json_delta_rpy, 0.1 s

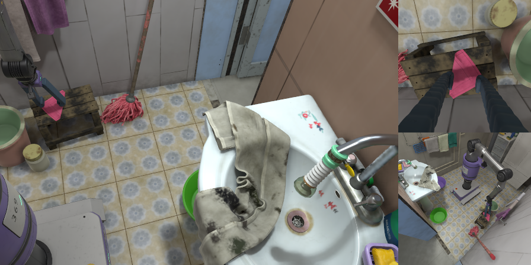R 156 720 274, 6 35 -94, -99 17 0, 64. Camera 404 -392 1580, 25 50 -83, 95 -30 10

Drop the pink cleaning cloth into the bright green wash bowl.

{"arm": {"position": {"x": -0.5, "y": 2.3, "z": -6.2}}}
